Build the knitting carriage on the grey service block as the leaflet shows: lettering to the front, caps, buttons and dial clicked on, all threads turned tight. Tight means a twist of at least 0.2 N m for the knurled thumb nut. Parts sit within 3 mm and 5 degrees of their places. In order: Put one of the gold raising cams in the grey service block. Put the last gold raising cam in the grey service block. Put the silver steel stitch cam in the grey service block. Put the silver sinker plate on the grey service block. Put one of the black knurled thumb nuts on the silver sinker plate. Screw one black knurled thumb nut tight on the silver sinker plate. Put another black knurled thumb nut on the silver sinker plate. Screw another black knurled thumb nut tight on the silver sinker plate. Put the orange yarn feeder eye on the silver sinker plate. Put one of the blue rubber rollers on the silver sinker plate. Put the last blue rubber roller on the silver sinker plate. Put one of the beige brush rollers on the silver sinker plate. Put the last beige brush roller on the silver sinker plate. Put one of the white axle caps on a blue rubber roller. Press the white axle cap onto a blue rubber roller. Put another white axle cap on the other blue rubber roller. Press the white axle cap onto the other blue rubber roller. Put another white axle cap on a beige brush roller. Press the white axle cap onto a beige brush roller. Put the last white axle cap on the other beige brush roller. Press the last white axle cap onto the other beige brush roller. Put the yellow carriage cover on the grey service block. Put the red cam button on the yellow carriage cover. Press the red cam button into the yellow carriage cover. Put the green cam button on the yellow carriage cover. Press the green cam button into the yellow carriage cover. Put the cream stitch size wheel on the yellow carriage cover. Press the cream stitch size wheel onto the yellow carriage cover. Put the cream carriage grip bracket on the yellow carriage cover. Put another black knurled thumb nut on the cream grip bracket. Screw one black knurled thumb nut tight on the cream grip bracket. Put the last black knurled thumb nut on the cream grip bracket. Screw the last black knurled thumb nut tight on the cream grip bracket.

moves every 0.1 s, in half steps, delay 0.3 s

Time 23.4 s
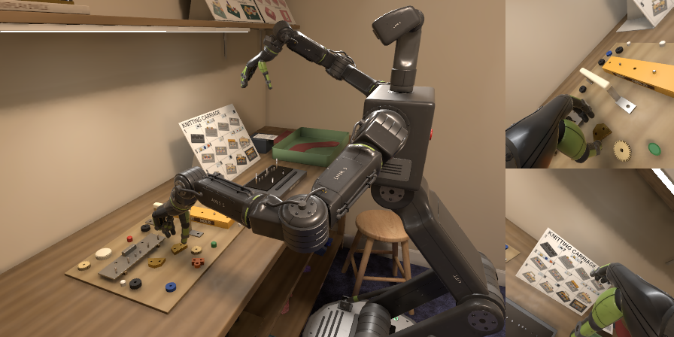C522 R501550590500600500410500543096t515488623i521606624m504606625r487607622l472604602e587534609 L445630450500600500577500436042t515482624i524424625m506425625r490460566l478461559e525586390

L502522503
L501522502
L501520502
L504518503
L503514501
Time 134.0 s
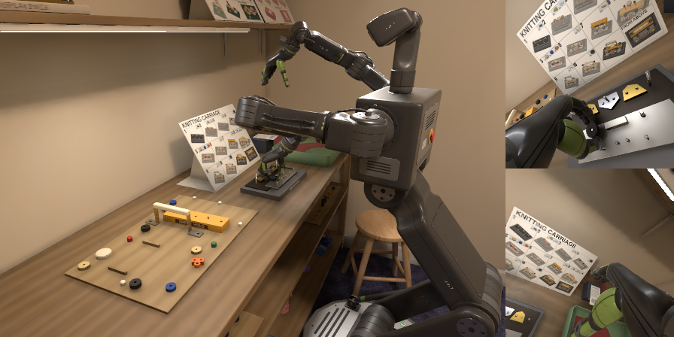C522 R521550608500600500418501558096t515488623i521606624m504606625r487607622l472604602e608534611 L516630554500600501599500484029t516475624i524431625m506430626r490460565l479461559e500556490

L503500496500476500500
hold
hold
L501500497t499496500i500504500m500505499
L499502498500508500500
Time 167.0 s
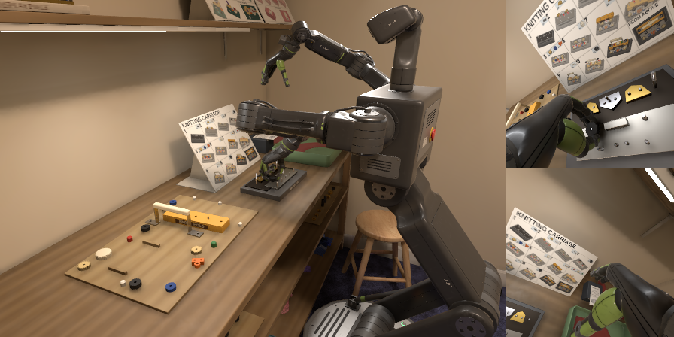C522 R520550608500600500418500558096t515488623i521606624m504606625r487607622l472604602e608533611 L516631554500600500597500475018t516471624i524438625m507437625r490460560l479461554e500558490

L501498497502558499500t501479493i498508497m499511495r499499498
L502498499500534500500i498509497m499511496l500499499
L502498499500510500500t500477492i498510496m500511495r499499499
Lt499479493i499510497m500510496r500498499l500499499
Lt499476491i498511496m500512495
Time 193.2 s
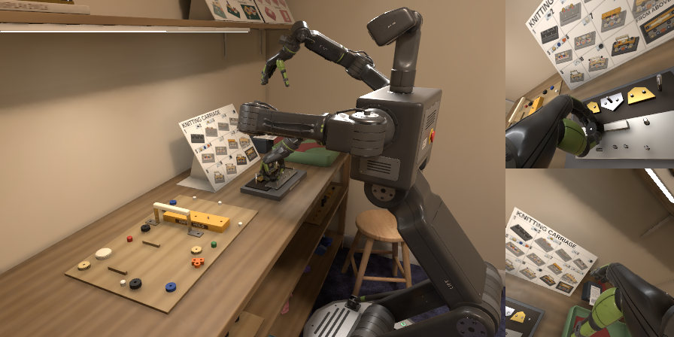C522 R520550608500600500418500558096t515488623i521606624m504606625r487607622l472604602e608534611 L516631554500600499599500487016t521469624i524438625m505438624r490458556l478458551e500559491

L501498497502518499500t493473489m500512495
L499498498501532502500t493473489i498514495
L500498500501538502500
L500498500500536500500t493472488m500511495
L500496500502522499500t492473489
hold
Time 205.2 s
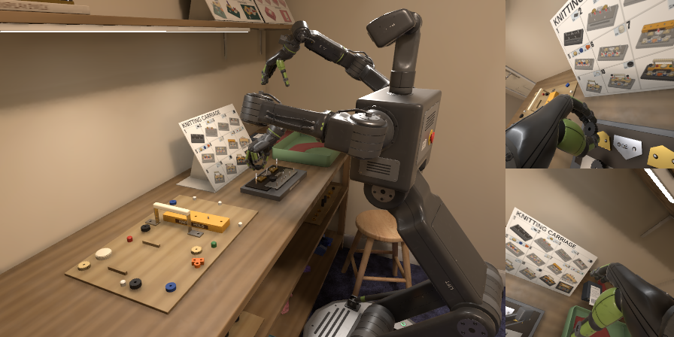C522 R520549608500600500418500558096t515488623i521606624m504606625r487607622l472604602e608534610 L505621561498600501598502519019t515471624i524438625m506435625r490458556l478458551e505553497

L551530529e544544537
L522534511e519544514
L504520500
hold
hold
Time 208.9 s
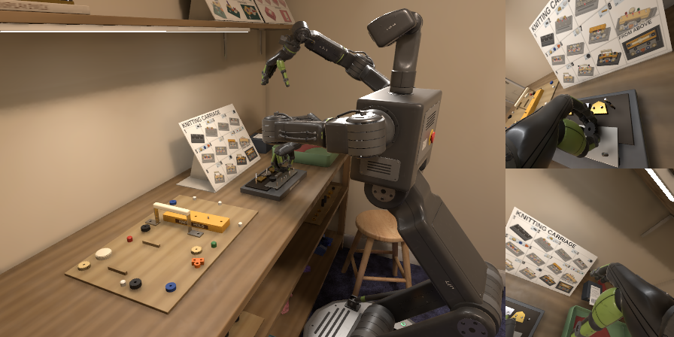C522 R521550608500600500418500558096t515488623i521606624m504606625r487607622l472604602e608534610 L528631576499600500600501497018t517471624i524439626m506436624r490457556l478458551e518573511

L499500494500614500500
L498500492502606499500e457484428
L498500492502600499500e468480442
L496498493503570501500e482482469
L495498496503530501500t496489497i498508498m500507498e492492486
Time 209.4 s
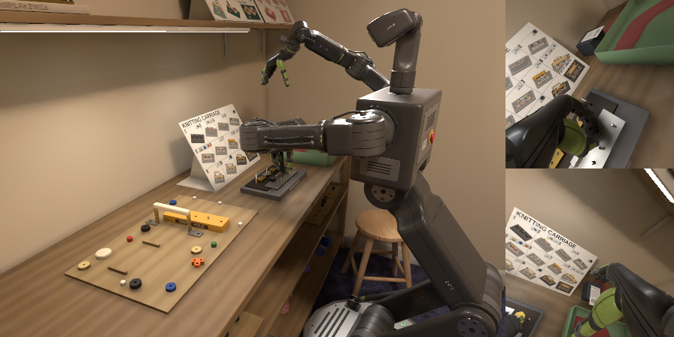C522 R521550608500600500418500558096t515488623i521606624m504606625r487607622l472604602e608534610 L528631575500600499548499412018t518470624i525438626m506436625r490457556l478458551e501573491

hold
hold
Lt497490497i498507498m500506498
Lt499495499i499503499m500503499
Lt501500500i500499500m500499500
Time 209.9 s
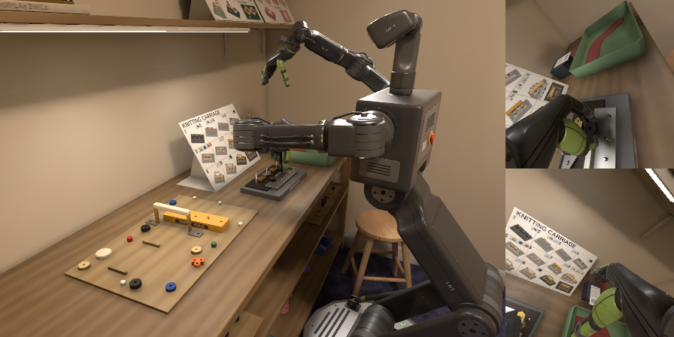C522 R521550608500600500418500558096t515488623i521606624m504606625r487607622l472604602e608535610 L529631575499600500509500400018t517470624i525438626m506435625r490457556l478458551e497569483

Lt500502500i500497500m500497500
Lt500504500i500496500m500495500
Lt499504500
Lm500499500
L501498497t499500500i500499500
Lt500499500
L503496498499470498500e508528510
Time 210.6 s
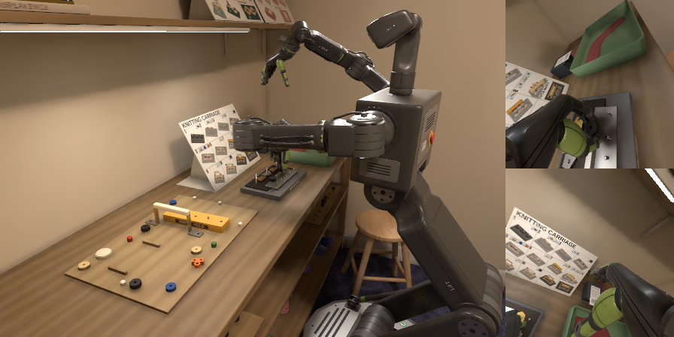C522 R520550608500600500418500558096t515488623i521606624m504606625r487607622l472604602e608535610 L528631575499600500510500400027t517474624i525433626m506431625r490457556l478458551e496569483

L504494500499426498500t499500500i500497499r500501502l500501502
L504496500500398500500t499501500i499498499r500502506l500501503
L503494501501390502500r500501505l501503504
L503498501499386503500t499501500i499500500m500499500r500501503l501501505e557518582
L500498500499386503500r500502504l500500503e567510587
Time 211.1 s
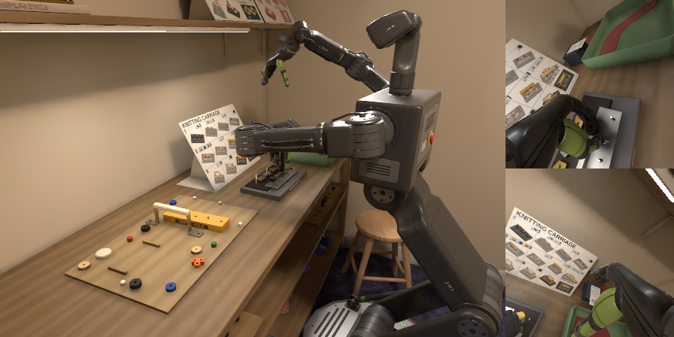C522 R520550607500600500418500558096t515488623i521606624m504606625r487607622l472604602e608535610 L528631575501600499544499410028t517474624i525431626m506431625r490458557l478459552e498574485

L500498500499386503500l500500503
L499498498498388501500r500501503e572506572
L503498496498416501500r500500502e555490554
L501494497499462503500l500500501
L500496496r500499501
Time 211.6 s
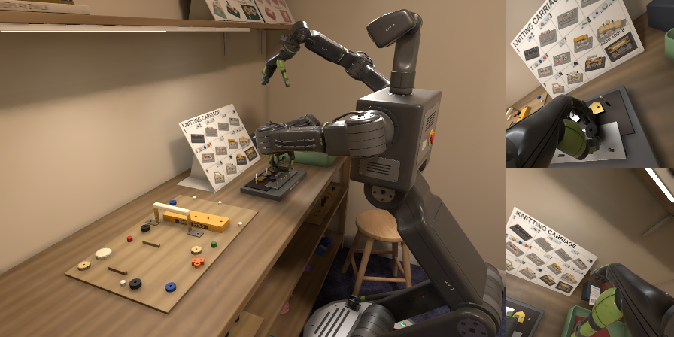C522 R521550608500600500418500558096t515488623i521606624m504606625r487607622l472604602e608534610 L528631575501600500600499493030t515475624i524430625m506430625r490461564l478461558e513579505

L500498496500498500500r500499501
Ll501500501
hold
hold
Lt499496500i500505500m500504500
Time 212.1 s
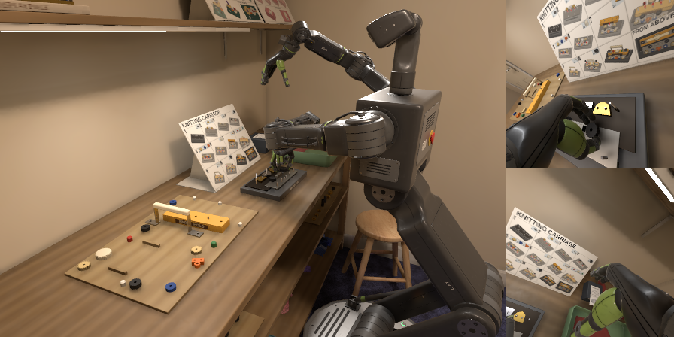C522 R520550607500600500418500558096t515488623i521606624m504606625r487607622l472604602e608534610 L528630575500600500598500521030t516475624i524430625m506430625r490460566l478461559e520578512

L501500497500508500500
L501500497502548499500m500504500
L501500497502590499500t500497499i500501499m500500499
L502498495500608500500t501488497i499504498m500504498r500500498l500500498
L502496495500612500500t502479493i499508497m500508496r500500497e435494424
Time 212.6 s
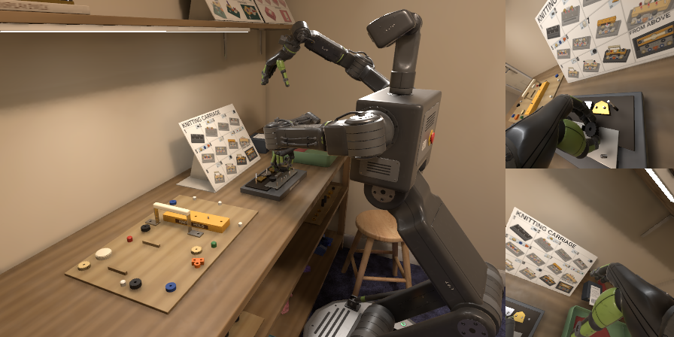C522 R521550608500600500418500558096t515488623i521606624m504606625r487607622l472604602e608534610 L528631576500600500599500514024t515473624i524435625m506434625r490460566l479461560e520578512

L500496496502614499500t502474490i498512496m499511495l501500497
L498496497502612499500t501474490i498513496m499512495r500500497l501500497
L498496497502608499500t501474490i498514496m499513496r500500497e459478434
L499494498503600501500t501475491m500512496l500500498
L497494499504570500500t500477491i499513496m500511496r500500497l500500498
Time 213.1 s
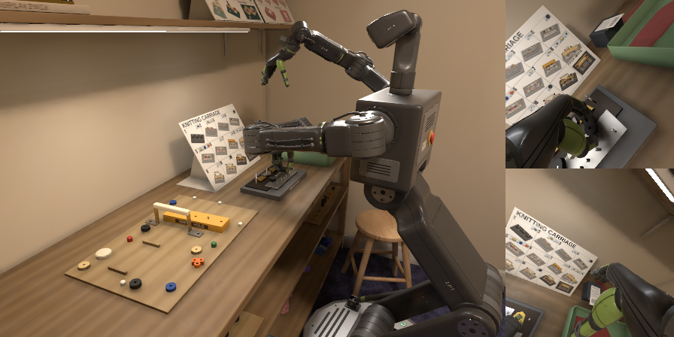C522 R520550608500600500418500558096t515488623i521606624m504606625r487607622l472604602e608535610 L528631575500600499557499418018t517469623i523436624m506435624r490460563l479461557e501575490

Lt500480493i499510497m500509497l500500498
L499494498502506499500t499484495i499507498m500506498r500500497l500499498
Lt498488496i499506498m501505498l500499498
Lt498491498i499505499m501504499r499499498
Lt498492498i499504499m500503499
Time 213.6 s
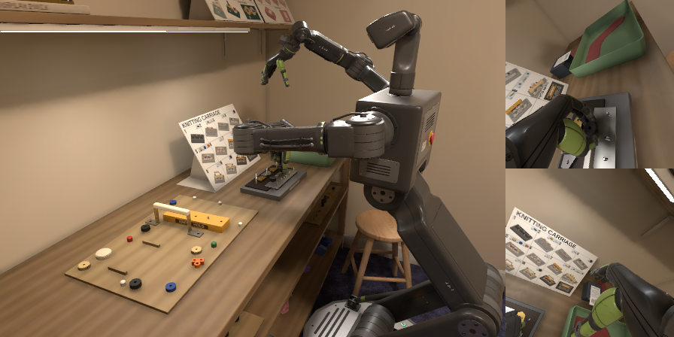C522 R520550608500600500418500558096t515488623i521606624m504606625r487607622l472604602e608535610 L528631575500600500510500400018t516469624i524436625m505436624r491460559l479461554e497572483

L499496498t500496499i500501499m500502499r500499500
Lt501500500i500499500m499500500r501501501l500500501
Lt500502500i500497500m500498500
Lt500503500i500496500m499497500
Li500497500m500497500
Li500499500m500499500
Lt500501500m500499500r500500502l500500502
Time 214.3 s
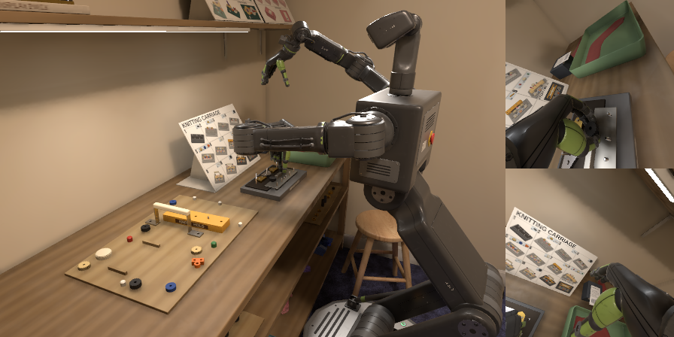C522 R520550608500600500418500558096t515488623i521606624m504606625r487607622l472604602e608535610 L528631575500600500510500400023t516472624i524435625m506434625r491460558l479460553e497572483

Lt499501500i500499500m500499500
L503498496498468501500r499499505e509528509
L503496498498422501500t499501500m501499500r499500504l500500502
L503496501500396500500
L503496501501388502500r500500502l500500502e545520573
L502496499501386502500r500500502l500500502e555510582
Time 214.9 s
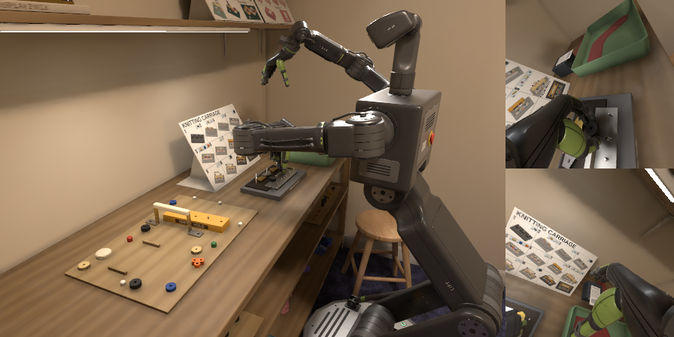C522 R520550608500600500418500558096t515488623i521606624m504606625r487607622l472604602e608534610 L528631575500600499519499402028t516475624i524431625m506431625r491460561l478460555e497574483

L499496498499388503500e565510583
L499498498498388501500r500500502e571512577
L501500497498388501500l500500501e571492575
L501498497499420503500
L501494497499466503500l501501502e524490523
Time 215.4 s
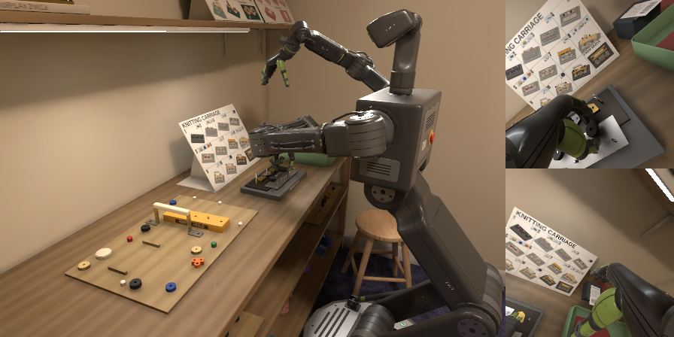C522 R521550608500600500418500558096t515488623i521606624m504606625r487607622l472604602e608534610 L528630576500600500593500464029t515475624i524431625m507431625r490460565l478460558e510579501

Ll501501501
hold
Lt500498500i500501500m500502500
L501500497t500496500i500503500m500504500
L501502497500502500500
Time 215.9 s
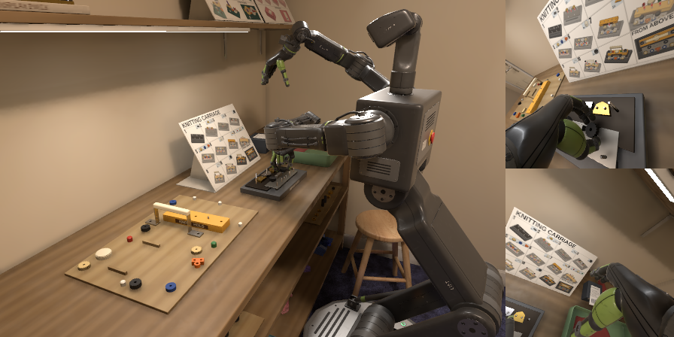C522 R520549608500600500418500558096t515488623i521606624m504606625r487607622l472604602e608534610 L528630575500600500598500521029t515475624i524431625m507431625r490460566l479461560e520578512

L501500497500534500500t500501500i500503500m500503500
L501500497502578499500t500495499i499500500r500500499
L500498496502604499500t501485496i499505499m499506498r500500497l500500498e431472438
L502496495500612500500t502474491i498510497m499511495
L500496496500612500500t502471488i499512496m499512494r500500497l501500497
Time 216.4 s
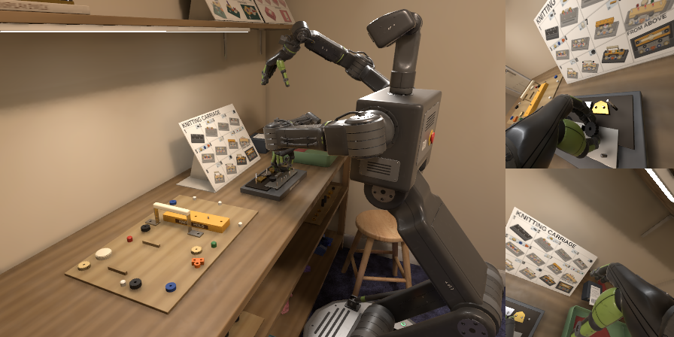C522 R521550608500600500418500558096t515488623i521606624m504606625r487607622l472604602e608534610 L528631575500600499599500510024t515473624i524434625m507434625r490460566l479461559e518578510

L498496497502610499500t500475491m500511495r500500497e446480425
L499494498502610499500m500512496r500500497l501499498
L499496498502606499500t499478492i498510497m500511496r500500497l500500498e466472443
L499494498503578498500t498481494i498508498m500509497r500500497l500500498
L499494498503538498500t497485495i499506498m500507497l500500498e492480486
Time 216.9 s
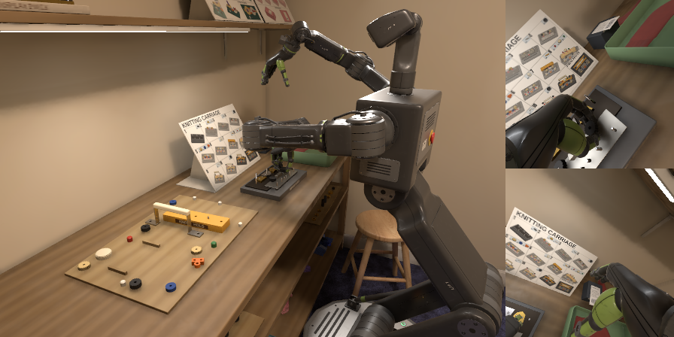C522 R520550608500600500418500558096t515488623i521606624m504606625r487607622l472604602e608534610 L528631575500600499562500421018t518469623i524436624m505436624r490460563l479461556e502572492

L500494500502510499500t497487496i499506498m500506497r500499497l500499498
Lt497490497i500505499m500505498l500499498
Lt497490497i499504499l500499498
Lt499495499i500502500m500503500l500500499
Lt501499500i500500499m500501500r500501501l500501501
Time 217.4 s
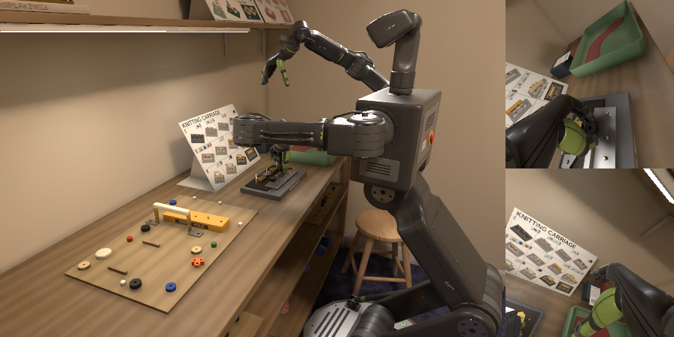C522 R520549608500600500418500558096t515488623i521606624m504606625r487607622l472604602e608534610 L528631575500600500509500400019t517470624i523436624m506436625r490460559l479460553e497566484

Lt501502500i500498500m500498500
L499496498t500502500i500496500m500497500
hold
Li500499500m500498500
Li500502500
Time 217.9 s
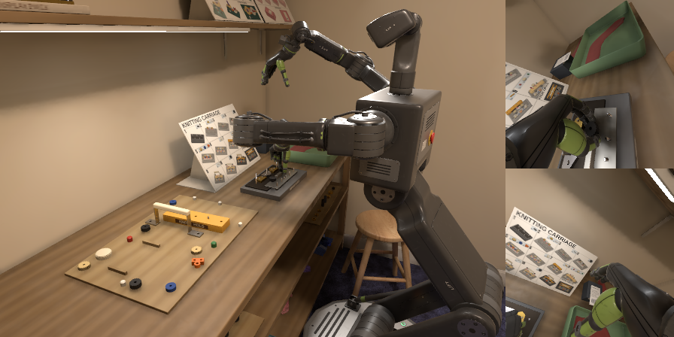C522 R520550608500600500418500558096t515488623i521606624m504606625r487607622l472604602e608534610 L528631575500600500510500400023t517473624i524435624m506434625r491461558l478460553e497566484

Li500502500
L503498496500476500500e504530503
L503498496498434501500
L503498498498404501500t500501500r500500501
L502496499500392500500l500500501
L500496500500388500500e552520576
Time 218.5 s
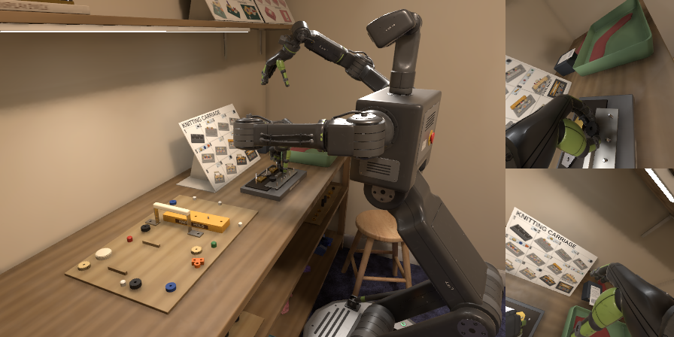C522 R520550608500600500418500558096t515488623i521606624m504606625r487607622l472604602e608534610 L528631575500600500523500403025t517473624i524434625m506432625r491461558l478460553e497568484

L500498500499388503500t499501500i500499500r500500503l500500502
L499498498499386503500i500498500m500499500r500499504l500500503e570516580
L499498498498388501500t499501500e572512572
L501498497498408501500r500500502
L502498495498452501500r500500502l501500501
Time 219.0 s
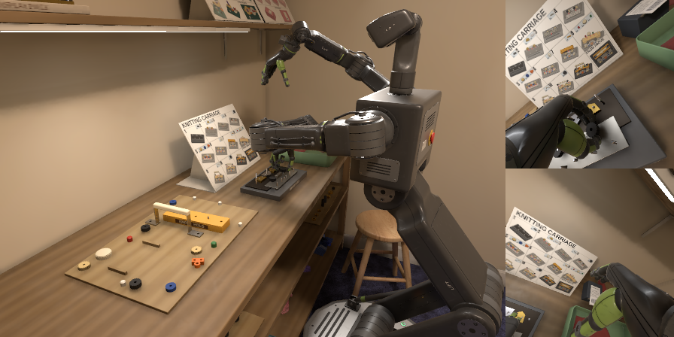C522 R520550608500600500418500558096t515488623i521606624m504606625r487607622l472604602e608534610 L528630575500600500595500468027t516475624i524433625m506432625r491461561l478460555e509576501

Ll501501502
L500498496i500499501r499500502l501501502
L501498497501500502500l500500502
Lt499500500
L502498499500500500500
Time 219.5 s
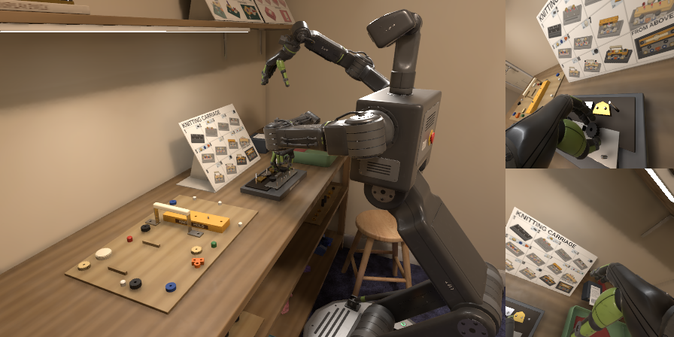C522 R520550608500600500418500558096t515488623i521606624m504606625r487607622l472604602e608534610 L528630575500600500598500520029t516475624i524432625m506431625r491460565l479461558e520578512

L501500497t500497500i500503500m500501500
L501502497t501484496i499509498m500507498r500499499l500500499
L501502497500522500500t500497499i500503499m500501499r500499500l501500500
L501500497500564500500t501483495i499508497m500507497r500499499l500500499e459484468
L498498497500598500500t502474491i499512496m500511496r500500497l501500497
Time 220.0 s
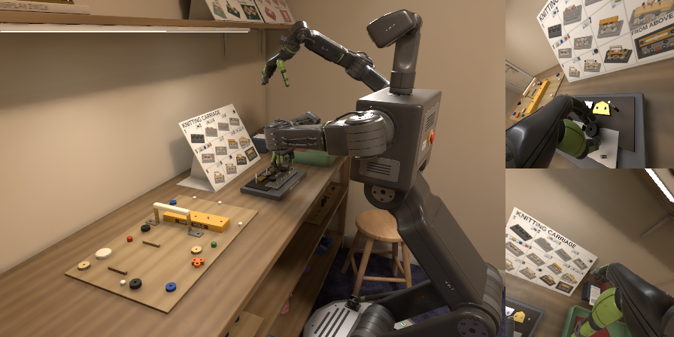C522 R521550608500600500418500558096t515488623i521606624m504606625r487607622l472604602e608534610 L528631575500600500598500521027t515474624i524432626m506431625r490460566l479461559e520578512

L500498496500612500500t503468486i498516495m500515494e432494428
L500496496502612499500t503468486r500500497
L500496496502612499500t502470487m500513495r500500497l501500498
L498496497502612499500t501474490i498512496m500512496l500500498
L499496498502606499500t500479493i498510497m500509497r500500497l500500498e462480436
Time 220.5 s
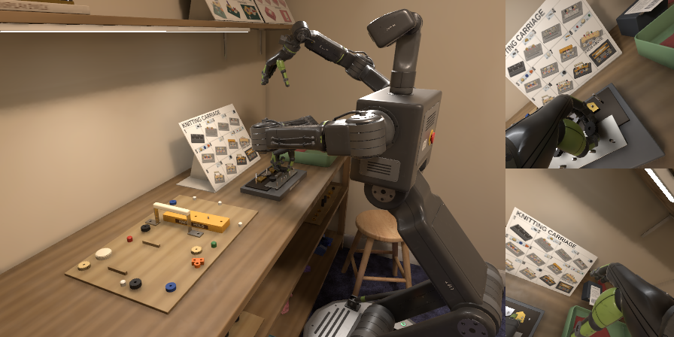C522 R520550607500600500418500558096t515488623i521606624m504606625r487607622l472604602e608534610 L529631575500600499587500450018t516469623i524437624m506435624r490460563l479461556e509576501

L499496498503592501500t499484495i499508498m500507498r500499497l500500498
L497496499504554500500t499488496i499506498m500505498l500499498
Lt499491497i499504499m500504499r500499498l500499498
Lt498492498i499503499m500502499r500499498
L500496500500500500500t498493498i499502499l500499499
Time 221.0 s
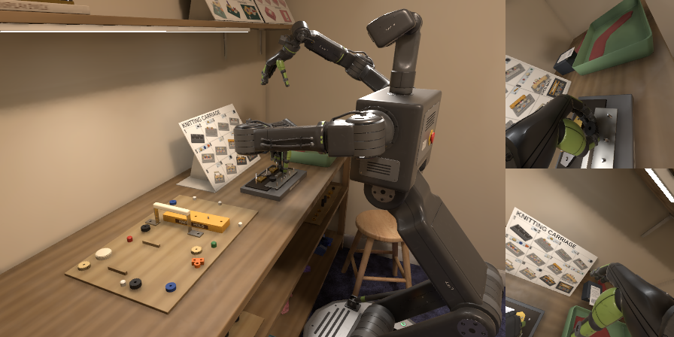C522 R520550608500600500418500558096t515488623i521606624m504606625r487607622l472604602e608534610 L528631575499600499513499401019t516470624i524437625m506435624r490459559l479460553e497572484

Lt499489497i499504499m500504499r500499499
Lt499487497i499505499m500505499r500499499l500499499
Lt500490497i499504499m500504499
Lt500497499i500501499m500501499l500501500
Lt500502500i500498500m500498500r500501501l500501501
Lt500503500i500497500m500497500
Lm500497500
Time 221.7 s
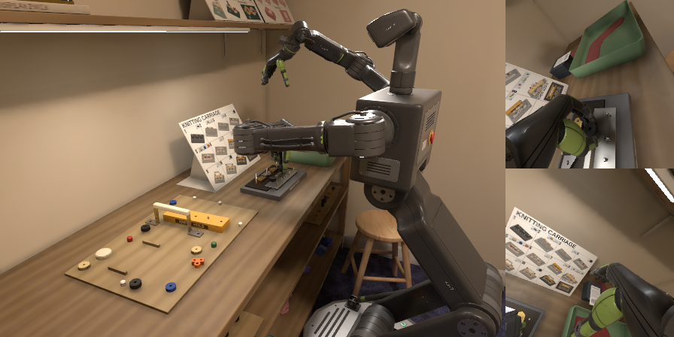C522 R520550608500600500418500558096t515488623i521606624m504606625r487607622l472604602e608534610 L529631575500600500510500400020t516471624i523437625m506435625r490458556l478459551e497572483

Lm500499500
L501498497500490500500
L503498496500450500500e512534514
L503496496498410501500
L502496499500392500500t499501500i500498500m500499500r500500503l501500502
L503496501500386500500e550516577
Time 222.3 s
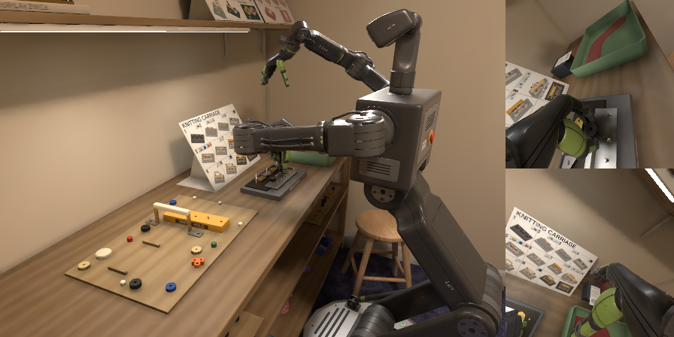C522 R520550608500600500418500558096t515488623i521606624m504606625r487607622l472604602e608534610 L528631576500600500513500401026t516474624i523434625m506432624r490459557l478459552e497572483

L500498500498386501500r500501503l501501505e558504584
L499496498499388503500i500499501m500499501r500500502
L501496497499388503500r500500502l500500503e571502577
L501498497498398501500r500500502l500500502e566484569
L501496497499438503500r500500502l500500502
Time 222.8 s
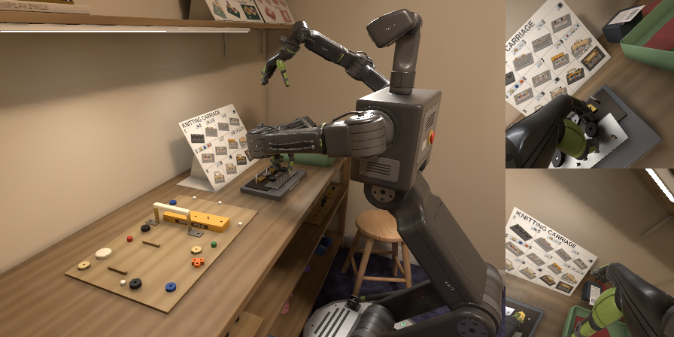C522 R521550608500600500418500558096t515488623i521606624m504606625r487607622l472604602e608534610 L528631576501600500588499453028t515475624i523432625m506432624r490459560l479460554e508579499

Lr500500502
Lr500500502
L498498497500500500500i500499500r500500502l500500501
Lt500497501i500504500m500505500r500501502l501501501
L501500497
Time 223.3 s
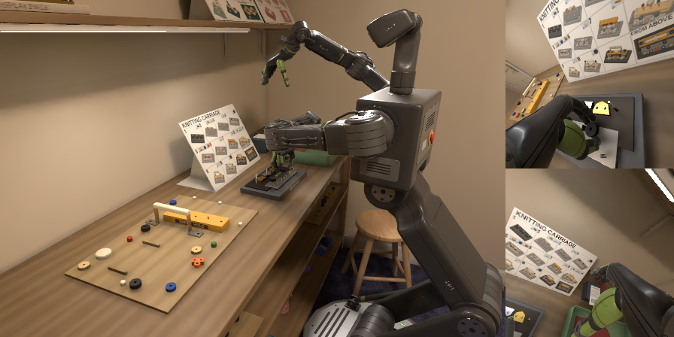C522 R521550608500600500418500558096t515488623i521606624m504606625r487607622l472604602e608534610 L528630576500600500598500521029t515475624i523431626m506431625r490459563l478460558e520578512

L501502497500512500500t500496501
L501502497500552500500t500497499i500502499m500501499
L501500497500590500500i500501500m500501500e440476451
L502498495500608500500t499497499
L502496495499612498500
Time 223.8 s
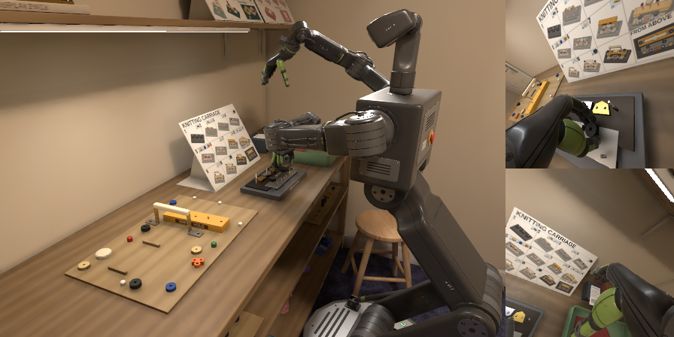C522 R521550608500600500418500558096t515488623i521606624m504606625r487607622l472604602e608534610 L528631575500600500598500517023t515473625i523435626m506435626r491460566l479461560e520579511

L503496496501614497500t499492499i500503499m500502499r500500499l500500499e437472420
L503498496502612499500t500489497i499506498m500504498r500500497l500500497
L501498497502608499500t500491498i500504499l501500497
L502496499502600499500t500496499i500502499m500502499r500500497e473476451
L500494500503564498500t500497499r500500497l500500497e484474472
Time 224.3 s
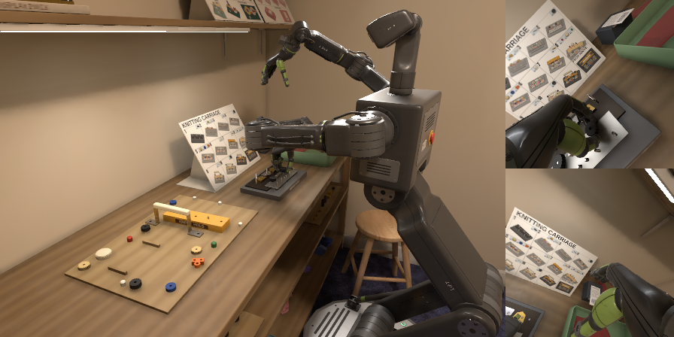C522 R520550607500600500418500558096t515488623i521606624m504606625r487607622l472604602e608534610 L528631575500600499571499429021t516472624i524435626m506435626r491460565l479461560e503572494

L500496500503522498500t500497499
Lr499499498l500499499
Lt499495499l500499499
Lt500493498i499503499m500503499
Lt500492498r500499499l500499499
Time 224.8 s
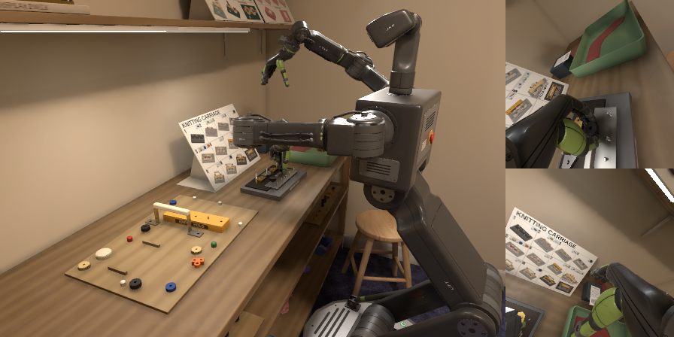C522 R520550608500600500418500558096t515488623i521606624m504606625r487607622l472604602e608534610 L528631575500600500510500400021t516472624i524436625m506435625r491460561l479461555e497567484

Lt500496499i500502499m500502499
Lt500499500i501500500m500499500r500501500l500500501
Lt500502500i500498500m500498500r500501501l500501501
Lt500504500i500496500m500496500
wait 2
L503498496500482500500m500499500r500500502l501500502e504516507
L503496496498440501500t499500500i500499500m500499500r500499503l501501502e514536522
L503496496497404499500r500499503l501500504
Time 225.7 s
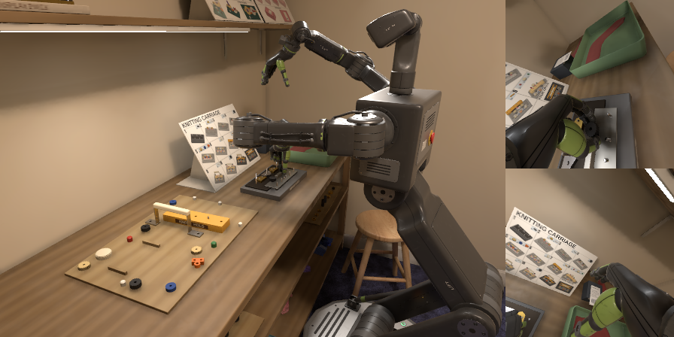C522 R520550608500600500418500558096t515488623i521606624m504606625r487607622l472604602e608534610 L528631576500600500510500400028t516475624i524433625m506432625r490460560l478460555e497567484

L500494500500390500500r500499503l500500502e539518565
L500500500499388503500r500500502l500500502
L500496500499388503500r500500502
L499496498499388503500e568518577
L496498497499388503500i500500501r500501501e574512575
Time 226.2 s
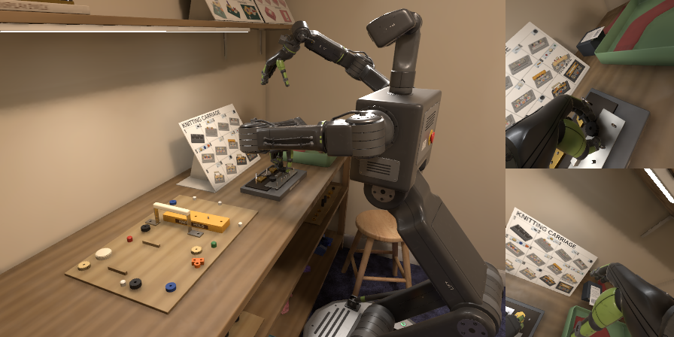C522 R520550608500600500418500558096t515488623i521606624m504606625r487607622l472604602e608534610 L528631575501600500565499424030t515476624i524431625m506431625r490459564l479461558e502573492

L498498497499404503500
L502498495498446501500
hold
hold
hold
